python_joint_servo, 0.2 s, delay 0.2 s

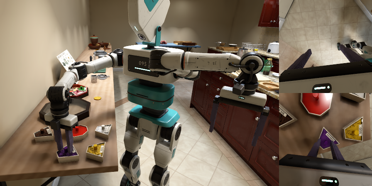R joints 82 11 -84 51 -99 89 25, 599 -104 51, 0 0 -100, -26 97 0, 43. L joints 106 -11 83 106 72 95 83, 330 500 220, 0 0 -100, 0 -100 0, 128. Torso joints 391. Base. Camera 976 512 587, -78 -50 -37, -55 84 4
right.servo_j([1.440, 0.193, -1.463, 0.892, -1.720, 1.553, 0.431])
right.gripper.move(0.043)
left.servo_j([1.854, -0.190, 1.443, 1.842, 1.253, 1.666, 1.457])
left.gripper.move(0.128)
torso.move(0.391)
base.move(0.000, 0.000, 0.000)

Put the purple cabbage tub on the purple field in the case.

right.servo_j([1.434, 0.193, -1.465, 0.895, -1.723, 1.545, 0.433])
right.gripper.move(0.012)
